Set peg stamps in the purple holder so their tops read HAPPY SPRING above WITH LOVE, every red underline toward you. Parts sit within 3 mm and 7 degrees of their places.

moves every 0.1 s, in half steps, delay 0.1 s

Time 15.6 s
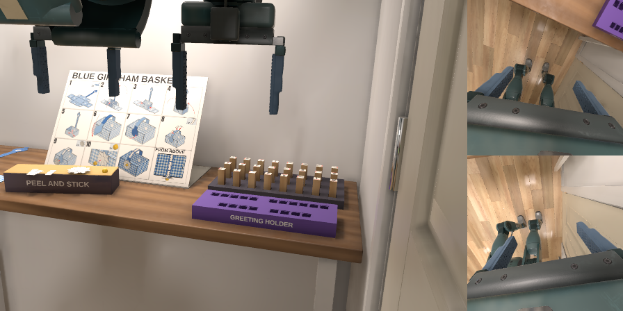C515 R502524383500600500599500488110e526423329 L440525419500600501599500488110e365473413

hold
B502501500
B509504498
B518509496
B528513495
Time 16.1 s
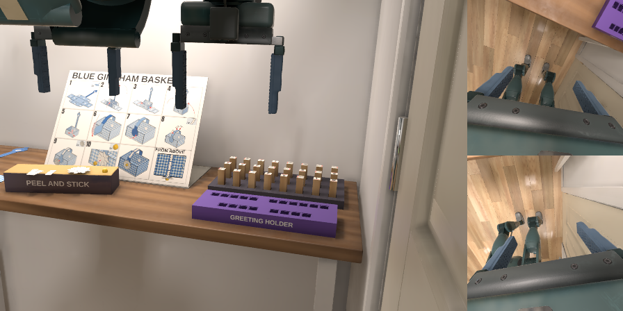C515 R501524386500600501599500487110e525423332 L439524422500600501599500487110e365473417

B536517494
B544520492
B549523491
B554525490
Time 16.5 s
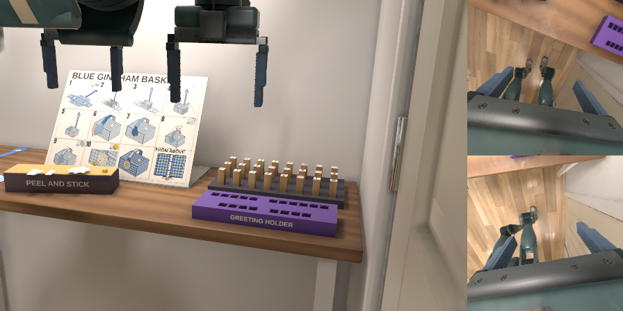C515 R497524401500600500599500485110e521423344 L436524438500600501599500485110e362473431

B558527489
B561528489
B562529489
B561528489
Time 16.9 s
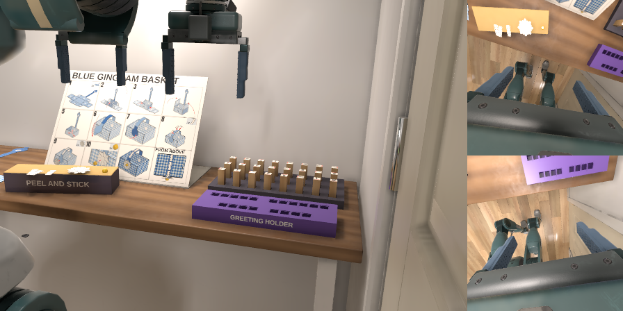C515 R491524426500600500598500482110e514423367 L431525465500600501598500482110e357473459

B560527489
B556526489
B552525490
B546522491
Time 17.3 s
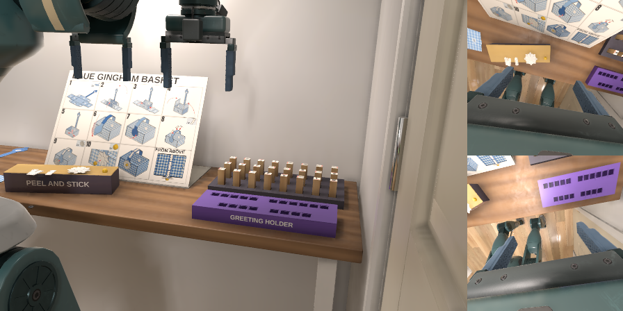C515 R486524453500600500598500479110e505423396 L428525494500600501598500479110e353473495

B539518493
B532515494
B524511496
B515507497
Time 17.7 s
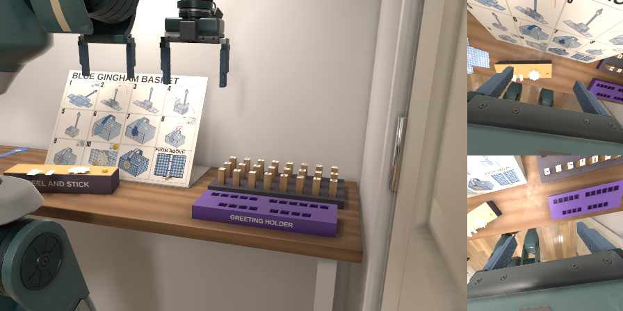C515 R484525466500600500597500477110e502423408 L426525508500600501597500477110e352473509

hold
hold
hold
hold
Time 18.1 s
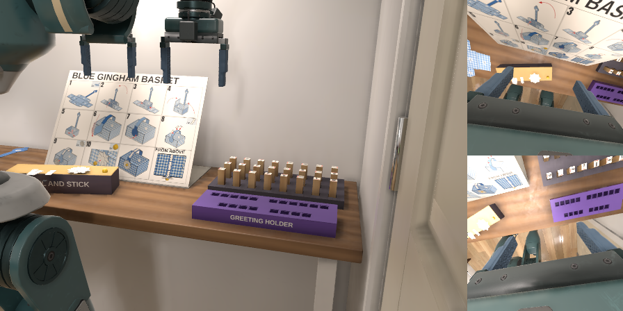C515 R484524468500600500597500477110e501423411 L426524510500600501597500476110e351473513

hold
L496500487
L493500468
L487498450
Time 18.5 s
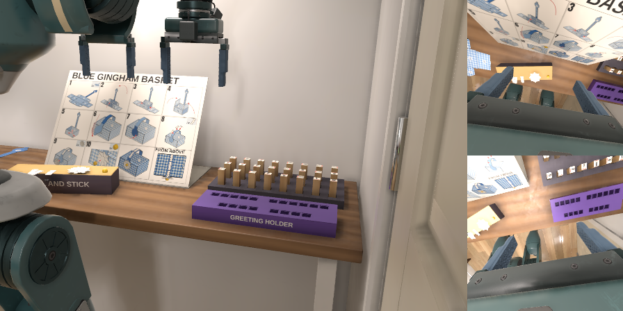C515 R484524468500600500597500477110e501423411 L425525507500600501597500476110e351473513

L486498440
L487500447497500500500
L491500463
L495500483
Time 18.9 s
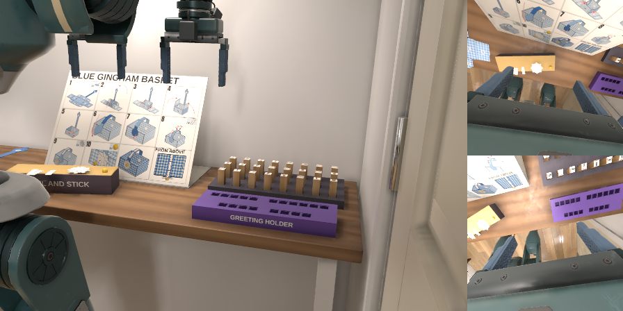C515 R484524468500600500597500477110e501423411 L423524497500600500597500476110e350472513

L500500494
hold
hold
L499502501
R500508500e500508500 L499508501e500506500
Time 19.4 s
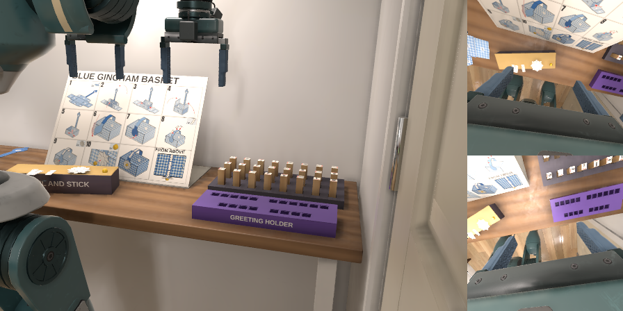C515 R484524468500600500597500477110e501423411 L423524496500600500597500476110e350472513

R500520500e500520500 L500520500e500518500
R500534500e500534500 L500534500e500532500
R500544500e500540503 L500544500e500542500
R500552500e501544507 L500552500e500548500
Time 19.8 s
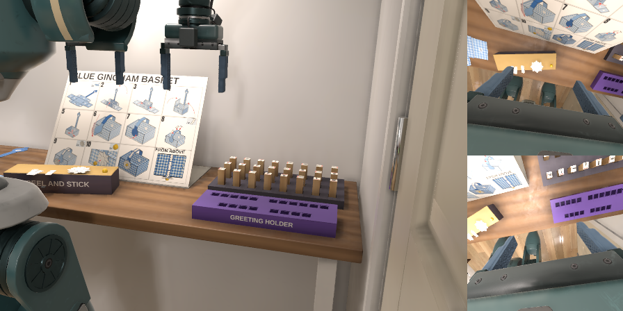C515 R484530468500600500597500477110e501429412 L422530496500600500597500476110e349478513

R500550500e501544507 L500550500e500546500
R500544500e501542501 L500544500e500542500
R500540500e499540499 L500538500e500540500
R500542500e500542500 L500540500e500542500
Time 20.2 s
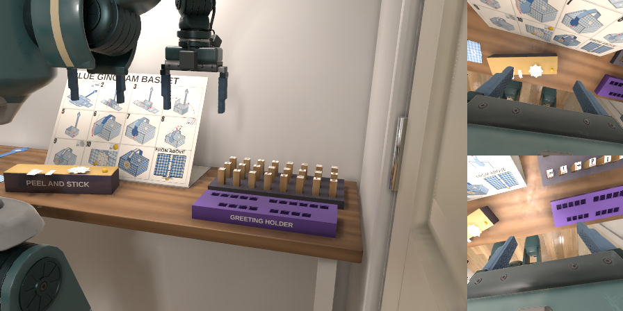C515 R484541468500600500597500477110e502439413 L422541496500600500597500476110e350488513

R500540500e500542497 L500540500e500542500
R500540500e500542497 L500542500e500542500
R500540500e500542500 L500540500e500540500
R500540500e500540500 L500540500e500540500
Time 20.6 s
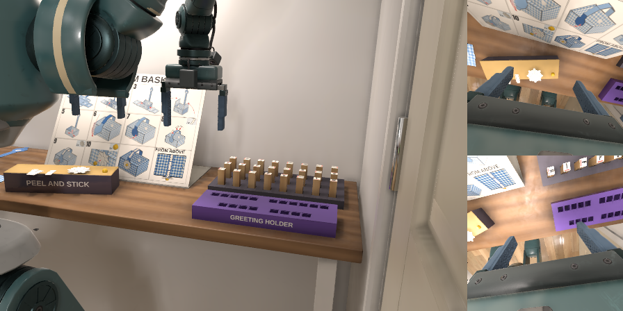C515 R484548468500600500597500477110e502445413 L422549496500600500597500476110e350495513

R500538500e500540497 L500538500e500540500
R500528500e499540490 L500528500e500534500
R500514500e499524490 L500514500e500520500
hold
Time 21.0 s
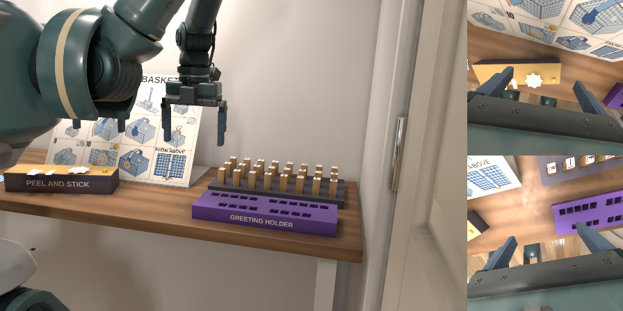C515 R484556468500600500597500477110e502454412 L422556496500600500597500476110e349503513

hold
hold
hold
R512496508511508506460e530526465
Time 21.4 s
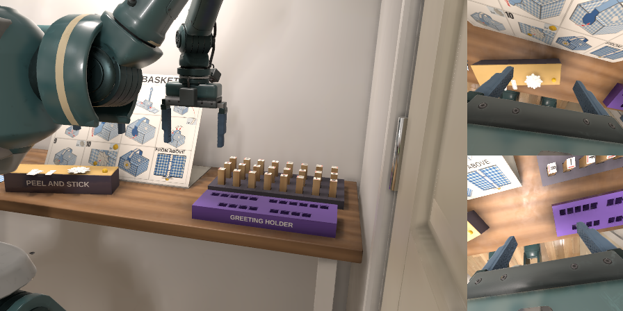C515 R484557468500600500597500477110e501455411 L422557496500600500597500476110e350504513

R529490520526518514460e563560424
R544486531543526523460e571588388
R553482538556532530460e548592374
R553480544562532536460e524584384
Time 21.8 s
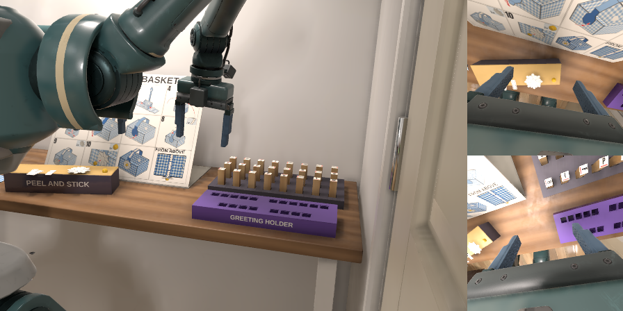C515 R490555472491598519593515466090e512466397 L422557496500600500597500476110e349504513

R551482545561526534460
R550488546559522530460
R551492545555518526464
R550500544547512519500 L500500500
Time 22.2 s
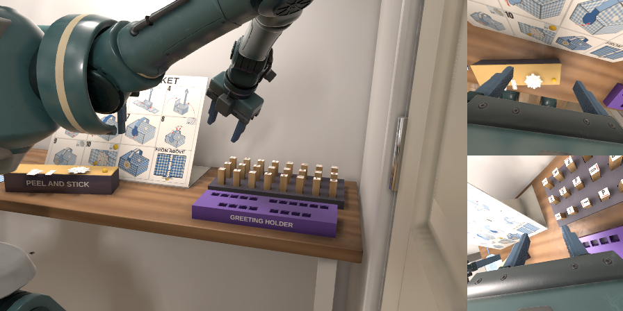C515 R501551481477575562577553465054e516485376 L422557496500600500597500476110e349504513

R550508544538506512500
R548518548532494503500
R543522550526476493500
R524516548515450481500
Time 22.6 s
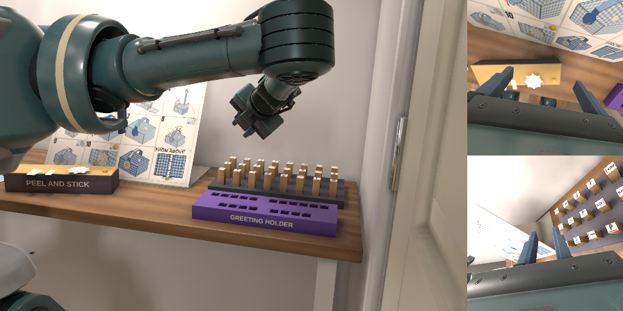C515 R512553491473550582570569481027e522505374 L422557496500600500597500476110e349504513

R504510540500430470500
R496510522482428465500
R503514506464436460500
R523514493446456452500
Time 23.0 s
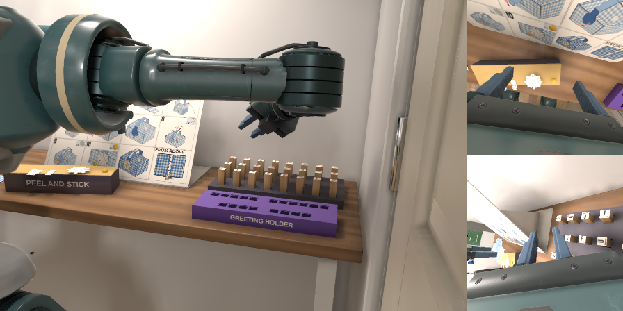C515 R514555499448556564581556517027e529516391 L422557496500600500597500476110e349504513

R549508488435476443500
R571488492434500436500
R580470496441516432500e495482599 Le500500500
R568460498458524441500
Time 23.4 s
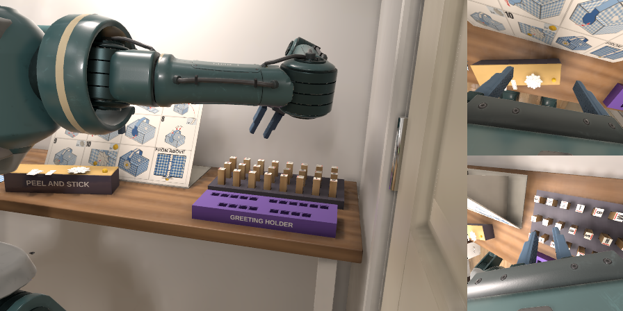C515 R523556498467592520594530516027e532519413 L422557496500600500597500476110e350504513

R550462498472524457500
R527480497487516477500
R510494499496506490500
hold
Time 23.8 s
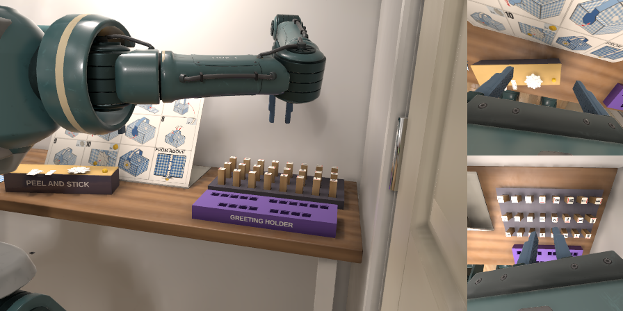C515 R534549498500600500600500497027e530514425 L422557496500600500597500476110e350504513

hold
hold
R500500500
R500502500
hold
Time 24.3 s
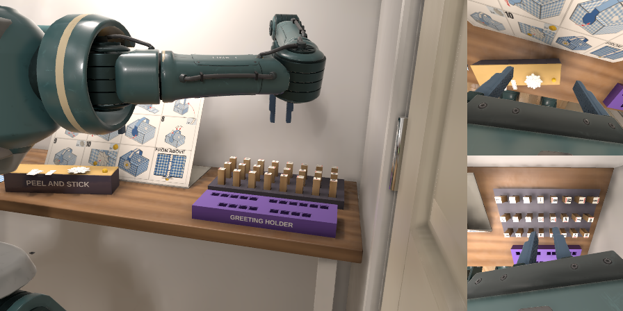C515 R534549498500600500600500497027e530514425 L422557496500600500597500476110e350504513

hold
hold
R515510492499504501500
R529522485499510501500
R542544478500518500500
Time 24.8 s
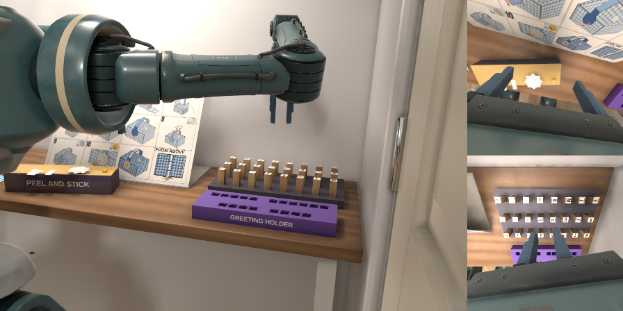C515 R535550497500600500600500496027e530515425 L422557496500600500597500476110e350504513

R548564476500522500500
R547580477500522500500
R539586481500520500500
R526570487500514500500
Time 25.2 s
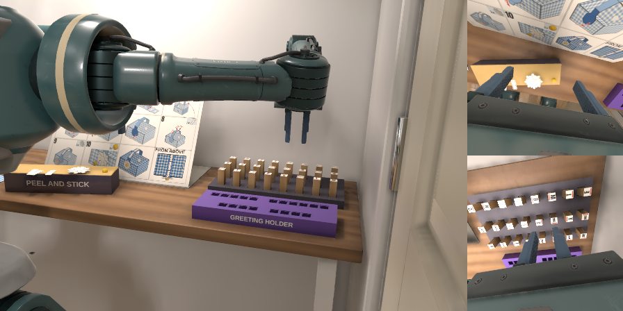C515 R545565492500600499598500480027e531519418 L422557496500600500597500476110e349504513

R513550494501508501500
R504526499
hold
hold
